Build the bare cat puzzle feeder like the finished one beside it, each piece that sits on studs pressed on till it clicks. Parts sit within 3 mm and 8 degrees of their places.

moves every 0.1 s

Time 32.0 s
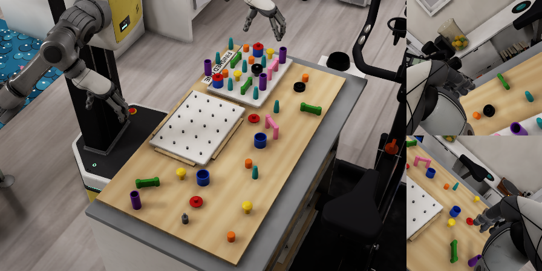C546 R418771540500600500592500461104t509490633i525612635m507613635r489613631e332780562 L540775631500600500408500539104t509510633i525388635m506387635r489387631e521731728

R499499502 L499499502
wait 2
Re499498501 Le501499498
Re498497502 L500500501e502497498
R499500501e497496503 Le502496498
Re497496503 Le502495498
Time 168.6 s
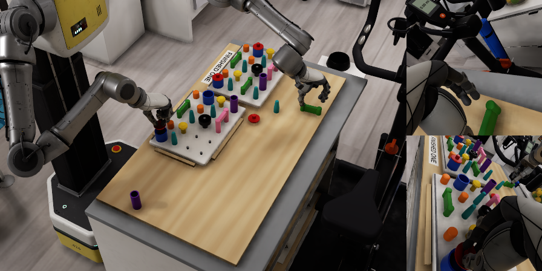C546 R451812567500600501590500543005t517538634i526559636m507559635r489547560e359787508 L582824597500600500406500465059t513487634i526412636m507412635r489456571e506742652

R500500500t499515495 L498498500
Rt499515495
Rt499514495
Rt499514495
Rt499514495
R498501501t499514495 L498502501t501496500i500503500m500503500
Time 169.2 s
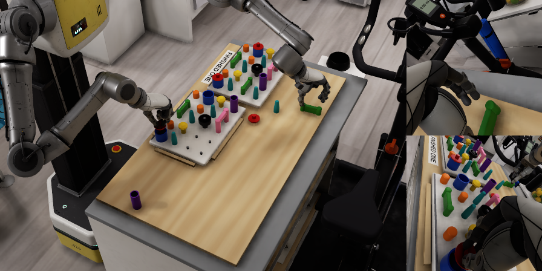C546 R451812567500600501590500543005t517539634i526559636m507559635r489547560e359787508 L582824596500600500406500465059t513487634i526412636m507412635r489456571e506742652

R498506501t499514495 L498510502t501495501i500505500m500505500
R498509501t499514495 L498516502t501495501i500505500m500505500
R499509501t499514495 L498516502t501496500i500505500m500505500
R500508501t499514496 L498513501t501496500i500505500m500505500
R499507501t499514496 L498508501t501496500i500506500m500505500
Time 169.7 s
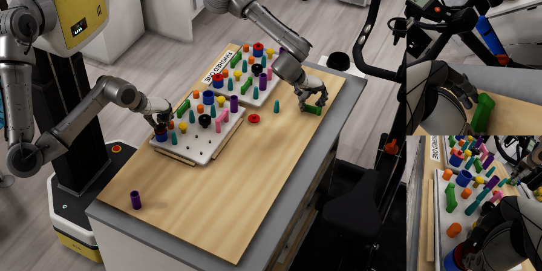C546 R451817567500600501590500543005t517538634i526559636m507559635r489547560e357788510 L582831597500600500406500465043t514479634i526420636m507420635r489456571e504746649

R499505501t499514495 L498503501t501496500i500506500m500505500
R499504500t499514495m499494498 Lt501496500i500506500m500505500
R499503500t499514495 Lt501496500i500506500m500505500
Rt499514496i498492497 Lt501496500i500506500m500505500
Rt498510497i499494497m500497498 Lt501496500i500506500m500505500
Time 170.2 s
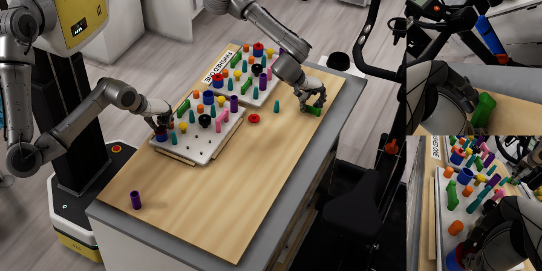C546 R451819567500600501590500543005t517539634i526559636m506559636r489547560e356789510 L582832597500600500406500465029t515473634i526429636m507428635r489456571e504746649

Rt498510497i499494498 Lt501495500i500506500m500505500
Rt498510497 Lt501495500i500506500m500505500
Rt498510497 Lt501495500i500507500m500505500
Rt498510497m500496499 Lt501495500i500507500m500505500
Rt498510497 Lt501495500i500507499m500505500
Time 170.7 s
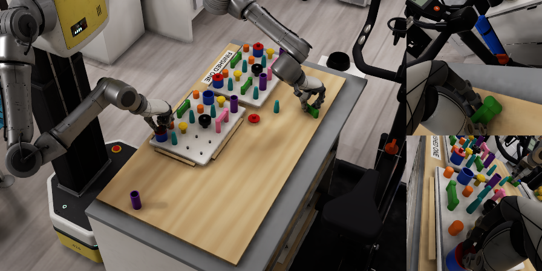C546 R450819567500600501590500543005t517538634i526559636m507560636r489547560e356789510 L582832597500600500406500465015t516468635i526438636m507436636r489456571e504746648

Rt498510497 Lt500501500i500501499m500505500
Rt498510497 Lm500505500
Rt498510497 Lt500502500m500505500
Rt498510497 Lm500506500
Rt498510497 Lt501493499i499502500m500502499
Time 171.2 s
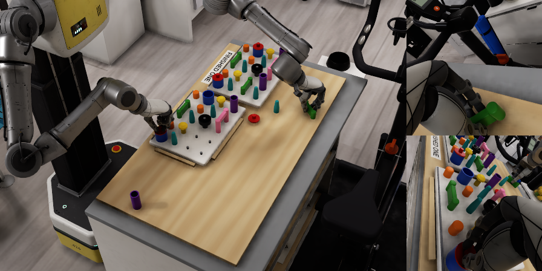C546 R450819567500600501590500543005t517538634i526559636m507560636r489547560e356789510 L582832597500600500406500465013t515469635i526438635m507442636r489456571e504746648

Rt498510497 Lt501487497i499505499m500503497r500500497
Rt498510497 Lt502483495i498507498m500504496
Rt498510497 Lt501486496m499507496r500500497
Rt498510497 Lt501487496i499507497m499509496r500500497
Rt498510497 Lt501487496r500500497
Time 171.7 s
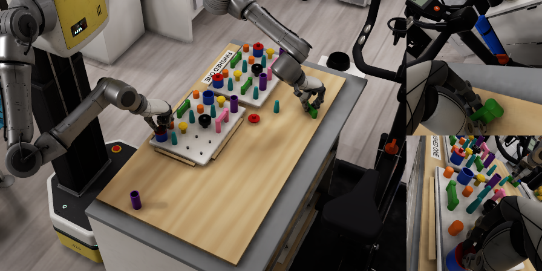C546 R450819567500600501590500543005t517538634i526559636m507560636r489547560e356789510 L582832597500600500406500465007t516465634i526441635m507442635r489456567e504746648

Rt498510497 Lt501487496m500508496r500500497
Rt498510497 Lt501486496r500499497
Rt498510497 Lt501486496i498506498r500499497
Rt498510497 Lt501486496r500499497
Rt498510497 Lt501486496r500499497
